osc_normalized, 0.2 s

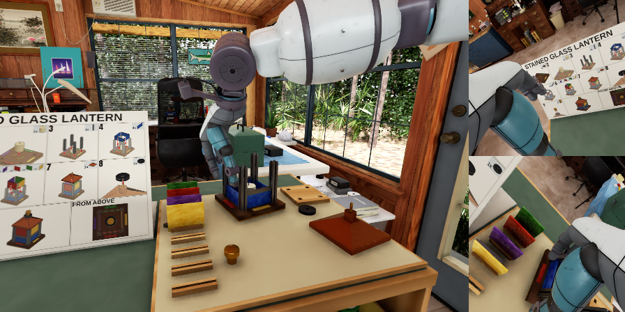R 772 -264 123, -20 -9 -97, 97 -17 -19, 57, tips 21 5 153, 21 111 154, 9 54 93. L 739 171 348, 0 0 -100, -100 0 0, 119, tips 22 14 152, 30 -130 154, 6 -130 154. Base. Camera 319 20 311, 79 -55 -26, -57 -82 0

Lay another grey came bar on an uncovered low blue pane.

[0.245, 0.083, 0.012, 0.125, -0.076, 0.070, -0.14, 0.000, -0.024, 0.000, 0.000, 0.016, 0.000, 0.000, 0.000, 0.000, 0.000, 0.000, 0.000, 0.000, 0.000, 0.000, -1.00, 0.000, 0.000, 0.000, 0.000, 0.000, 0.000, 0.000, 0.000, 0.000, 0.000, 0.000, 0.000]
